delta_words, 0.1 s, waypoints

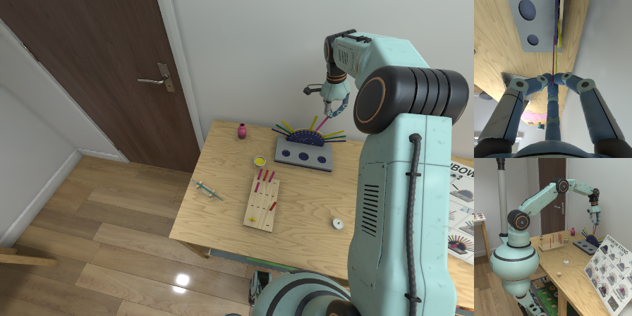R 370 519 545, 29 95 -7, 65 -14 74, 1, tips 0 -9 146, 8 4 146, -7 4 146. Base. Head 12 57. Camera 756, 0 84 55, 100 0 0

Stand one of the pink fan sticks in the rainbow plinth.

R right 1 down 13 away 8 tipleft 1 close 1t500502499i497498499m502499499 B500500500 E499499
